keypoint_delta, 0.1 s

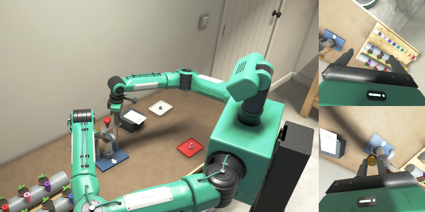R -132 1114 1306, 0 100 0, -7 0 -100, 28. L -213 996 916, 0 100 0, -41 0 -91, 110. Base. Camera 1346, 4 61 79, 100 -7 0

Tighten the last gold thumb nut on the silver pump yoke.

R499500500509500469494500531 L500500500500500500500500500 B500500500
